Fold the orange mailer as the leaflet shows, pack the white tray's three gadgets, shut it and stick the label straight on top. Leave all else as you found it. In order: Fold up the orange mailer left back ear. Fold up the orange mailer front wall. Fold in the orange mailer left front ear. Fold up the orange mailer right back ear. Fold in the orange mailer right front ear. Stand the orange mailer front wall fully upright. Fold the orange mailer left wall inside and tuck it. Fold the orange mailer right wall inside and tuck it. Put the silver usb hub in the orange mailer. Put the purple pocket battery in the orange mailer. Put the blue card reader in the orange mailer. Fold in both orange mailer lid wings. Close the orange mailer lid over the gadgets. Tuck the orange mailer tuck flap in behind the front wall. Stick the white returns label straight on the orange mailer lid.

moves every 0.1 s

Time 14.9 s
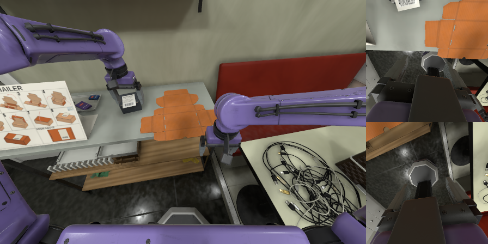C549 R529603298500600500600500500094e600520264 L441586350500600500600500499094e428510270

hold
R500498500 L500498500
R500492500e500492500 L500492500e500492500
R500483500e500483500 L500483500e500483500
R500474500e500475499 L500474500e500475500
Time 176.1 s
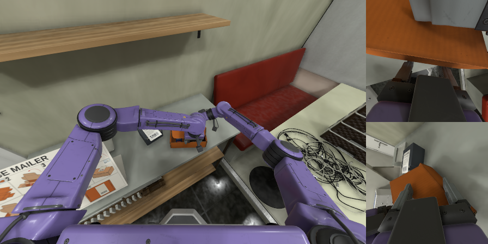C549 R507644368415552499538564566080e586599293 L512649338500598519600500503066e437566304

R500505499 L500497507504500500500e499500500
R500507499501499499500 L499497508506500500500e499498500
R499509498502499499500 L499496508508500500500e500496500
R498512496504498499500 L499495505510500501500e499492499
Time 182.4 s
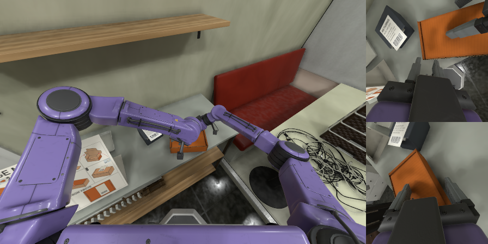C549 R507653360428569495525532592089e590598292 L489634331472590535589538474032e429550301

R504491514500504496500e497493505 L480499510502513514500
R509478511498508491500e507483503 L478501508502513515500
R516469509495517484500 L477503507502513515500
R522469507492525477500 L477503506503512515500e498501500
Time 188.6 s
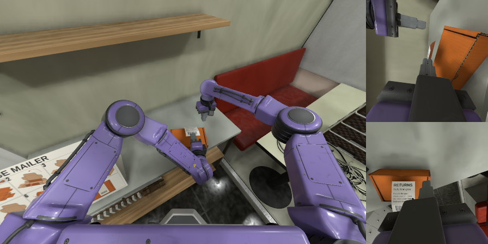C549 R529634367500600500596500527000e579566301 L512633339493526596502597474000e459559300

R493503496500502500530 L500507502500501500500
R485506493500505500500 L500513503e497513503
R478508490500507500500 L499517503499501500500e495518504
R476509490500507500500 L498515503e492521505
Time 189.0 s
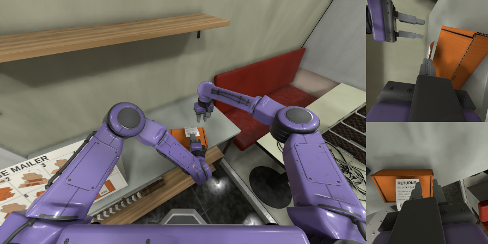C549 R525635365500600500597500523030e577566301 L511636340493526596502597474000e458562300

R476509490500507500500 L499514501
R477509489500507500500 L500513499
R477509489500508500500 L501514496
R478509489500508500500 L501514495
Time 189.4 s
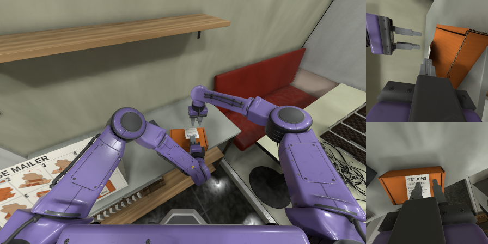C549 R517639361500600500599500514030e574567302 L512641340494526596502596474000e458567301

R478511490500507500500e490506501 L500515495e502516501
R481513492500506501500 L500515495e499518501
R487517495 L500513497
R494521498 L500511498e495517501
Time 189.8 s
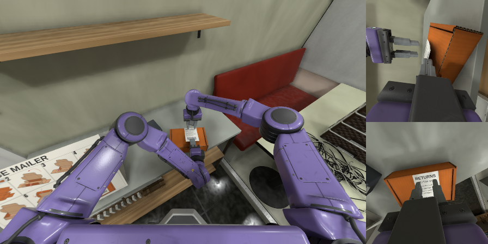C549 R511642359500600500600500507030e571568303 L512645338494526596502596474000e458571301

R499522499 L500507499
R500520499
R500515500
R500511500
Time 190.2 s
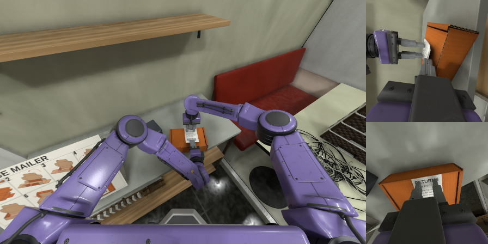C549 R510650358500600500600500507030e569572303 L512648338494526596502596474000e457575301

R500506500
hold
hold
R500504500500500500500
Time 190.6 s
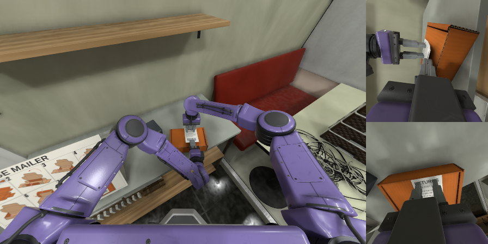C549 R510650359500600500600500507030e569572303 L512648338494526596502596474000e457575302

hold
hold
L500500500500500500512
hold
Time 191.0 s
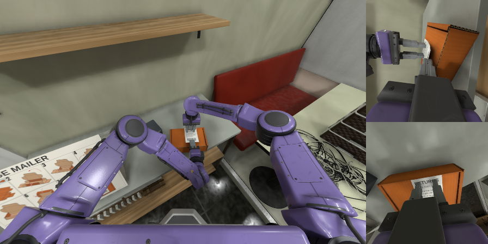C549 R510650359500600501600500507030e569572303 L512647338494526596502596474000e457575302

hold
hold
R500501499 L500499495499500500500
R500495496 L501498487497500500500
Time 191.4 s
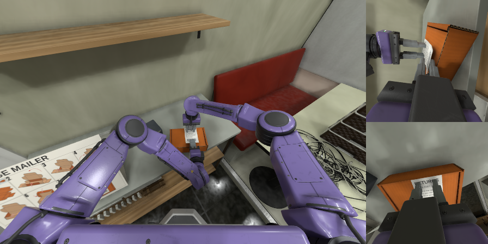C549 R510650359500600501600500507030e569572303 L512647338494526596502596474012e457575302

R501493489 L500496478494500500500
R502496480 L499494473490500500500e493494502
R502503477 L493491472485500499500e482487505
R501507483 L483488477480500499500e467479506
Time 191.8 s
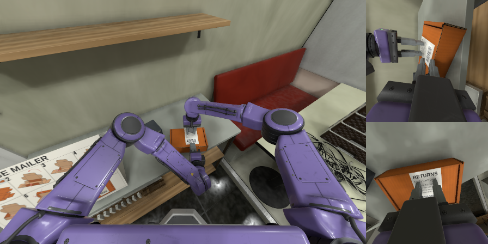C549 R511650353500600500600500507030e573570302 L511646329494536593502593464012e454572302

R500505491 L470485485475499498500e450470506
R500497494 L458482494472499498500e428466503
R500494489 L448480502469500498500e414467494
R501497480 L442480507468500498500e404472484
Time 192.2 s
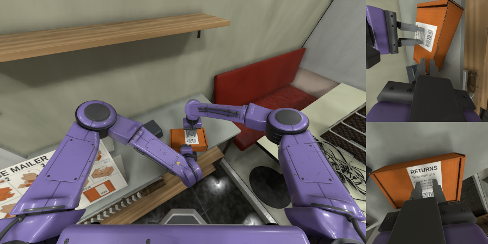C549 R511649350500600500600500507030e575568301 L499640326494563577504577437012e433562303

R501503478 L439481510469500498500e403480474
R501507484 L436483513471500497500e410489465
R501505490 L439487514475500497500e424496463
R501497494 L444491513480500498500e440500465
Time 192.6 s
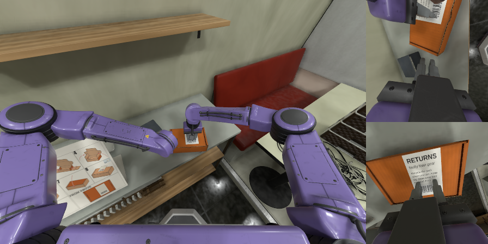C549 R511651344500600500600500507030e578568301 L478634330496586551505551414012e402557293

R501494489 L459494510487500499500
R502497481e510496497 L476497505493500499500
R502503479e510500497 L491498502497500500500
R502508484
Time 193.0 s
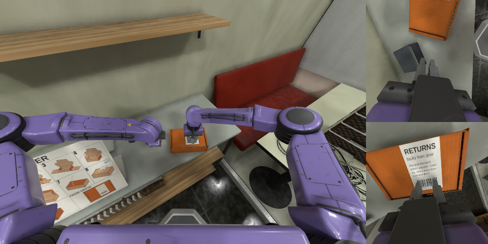C549 R512650339500600500600500507030e581566300 L467633332498591541506541409012e392557286

R501508492
hold
hold
hold
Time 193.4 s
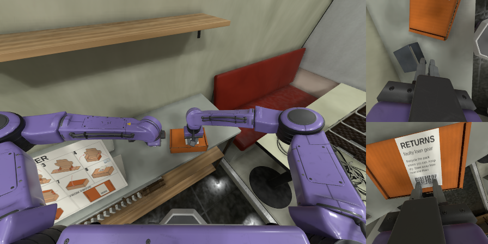C549 R512651337500600501600500507030e582567300 L467633332497591540506540409012e392557287

hold
R500489499499500500520 L493499502498495497538
R502473501 L485498504495491494500
R511456513e509480495 L479497505493487491500
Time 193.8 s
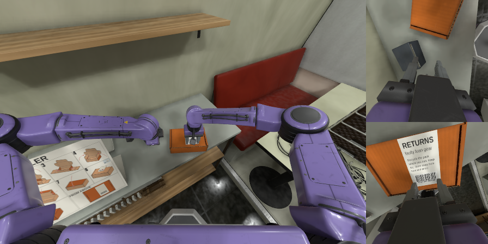C549 R512646337500600500600500507050e582564299 L464632333499593537513537408050e390557285

R521450526e513481493 L478497504493486491500
R532454539e512487494 L479497505493486491500
R536462545e508493496 L481497506493487491500
R527477535e503496498 L486498505495491494500
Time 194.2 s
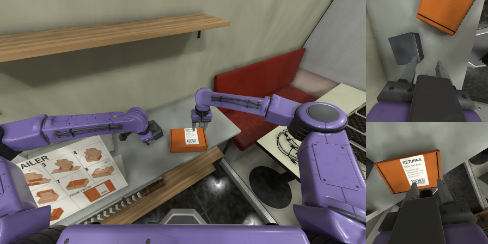C549 R522631350500600500600500507050e586559298 L457631335504595530531527409050e384559280

R515489519e500499500 L492499502497495497500
hold
hold
hold
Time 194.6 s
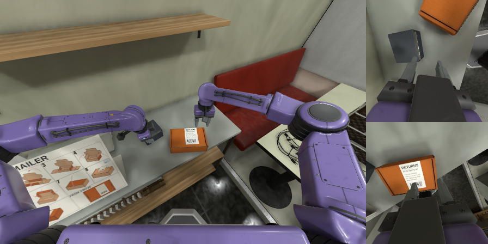C549 R525629353500600500600500507050e586559298 L456631335504596528534525409050e383559278

R500500500
hold
hold
L500500500
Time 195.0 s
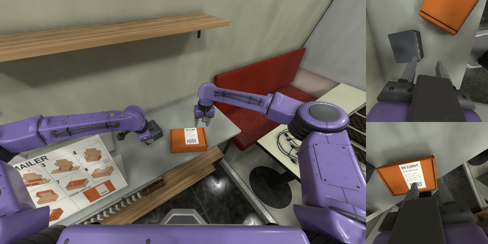C549 R525629353500600500600500507050e586559297 L456631335504596528534525409050e383559278

hold
hold
hold
hold
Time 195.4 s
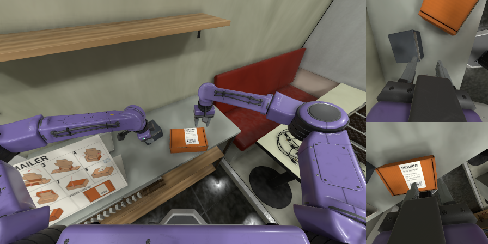C549 R525629353500600500600500507050e586559298 L456631335504596528534525409050e383559278

hold
hold
hold
hold
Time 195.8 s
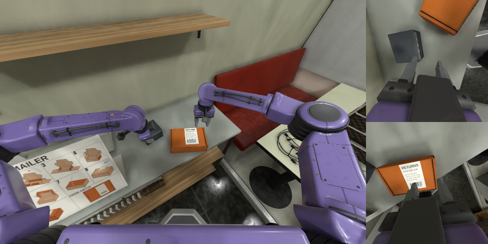C549 R525629353500600500600500507050e586559298 L456631335504596528534525409050e383559278

done
